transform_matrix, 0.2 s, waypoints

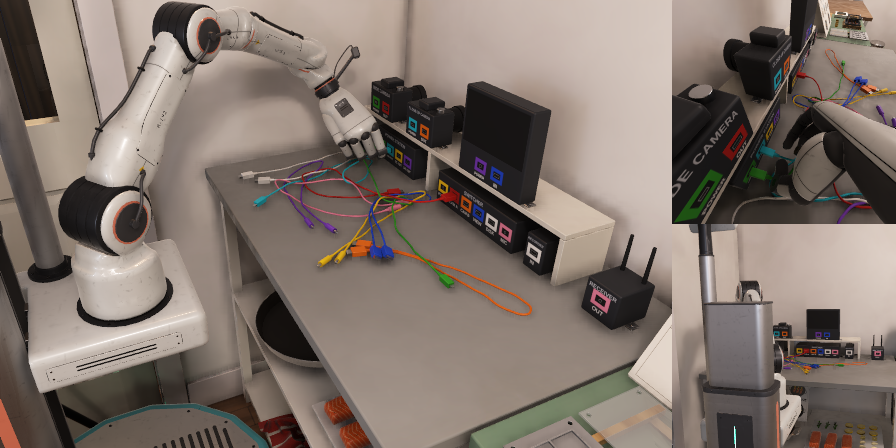R 733 282 905, 47 19 -86, 3 -98 -19, 10, tips 24 44 155, 25 89 156, 9 61 105, -14 58 93, -31 57 83. Base. Camera 55 -946 1504, 36 78 -51, 91 -42 -1
matrix: 0.879 0.033 0.475 0.733 -0.064 -0.980 0.187 0.282 0.472 -0.195 -0.860 0.905; gripper: 0.010; thumb: 0.024 0.044 0.155; index: 0.025 0.089 0.156; middle: 0.009 0.061 0.105; ring: -0.014 0.058 0.093; little: -0.031 0.057 0.083
base: 0.000 0.000 0.000

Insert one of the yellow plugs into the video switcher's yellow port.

matrix: 0.908 0.148 0.392 0.717 0.049 -0.967 0.252 0.277 0.416 -0.209 -0.885 0.922; thumb: 0.024 0.044 0.154; index: 0.025 0.089 0.157; middle: 0.009 0.062 0.105; ring: -0.014 0.057 0.094; little: -0.030 0.056 0.083
